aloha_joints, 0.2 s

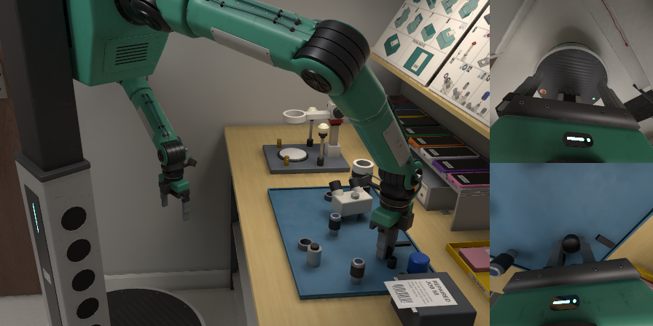R joints 45 80 -93 79 92 -42 -95, 374 -669 824, -1 1 -100, 100 6 -1, 32. L joints 38 18 -115 87 33 -59 99, 269 46 652, 0 0 -100, 0 -100 0, 110. Torso joints 812. Base. Camera -518 -1132 1494, 62 66 -43, 73 -68 2
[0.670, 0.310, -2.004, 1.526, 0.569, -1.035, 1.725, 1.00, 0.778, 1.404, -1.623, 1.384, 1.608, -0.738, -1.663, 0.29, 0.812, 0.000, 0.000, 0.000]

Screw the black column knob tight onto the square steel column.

[0.670, 0.310, -2.004, 1.526, 0.569, -1.035, 1.725, 1.00, 0.782, 1.414, -1.620, 1.397, 1.604, -0.747, -1.659, 0.01, 0.812, 0.000, 0.000, 0.000]
